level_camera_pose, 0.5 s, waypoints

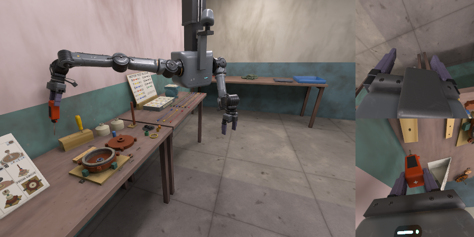R -726 263 922, -24 92 -30, 85 5 -52, 43. L 330 502 991, 0 100 0, -81 0 -59, 94. Base. Camera 1374, -1 38 93, 100 3 0
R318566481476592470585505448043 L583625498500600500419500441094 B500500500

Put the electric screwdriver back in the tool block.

R319570488495598479582492443034 L582625498
